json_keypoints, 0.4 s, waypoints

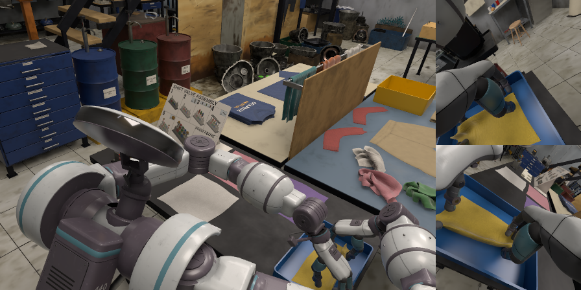R 627 -498 36, 0 0 -100, 17 98 0, 36, tips 21 30 153, 30 86 154, 5 85 155. L 452 -490 40, 0 -1 -100, 19 98 -1, 29, tips 22 -33 153, 30 -83 154, 6 -82 154. Base. Camera -274 -463 941, 74 40 -53, 50 -86 5
{"right": {"points": [627.3, -497.2, 155.7, 622.6, -524.9, 35.7, 632.1, -470.2, 35.6], "thumb": [21.4, 29.7, 153.0], "index": [29.9, 86.1, 154.3], "middle": [5.4, 85.2, 154.8]}, "left": {"points": [452.5, -489.0, 160.3, 456.6, -465.8, 40.1, 447.4, -513.9, 40.5], "thumb": [21.6, -33.4, 153.2], "index": [29.7, -83.2, 154.1], "middle": [5.8, -82.2, 154.2]}, "base": [0.0, 0.0, 0.000]}

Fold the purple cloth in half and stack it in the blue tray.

{"right": {"points": [625.6, -509.7, 159.7, 620.8, -537.6, 39.8, 630.4, -482.6, 39.6], "thumb": [21.3, 29.2, 153.0], "index": [29.9, 85.1, 154.1], "middle": [5.5, 86.1, 154.9]}, "left": {"points": [452.4, -489.1, 164.5, 456.4, -466.2, 44.4, 447.3, -513.5, 44.7], "thumb": [21.3, -34.0, 153.0], "index": [29.7, -82.1, 154.2], "middle": [5.5, -82.4, 154.1]}, "base": [0.0, -0.1, 0.000]}
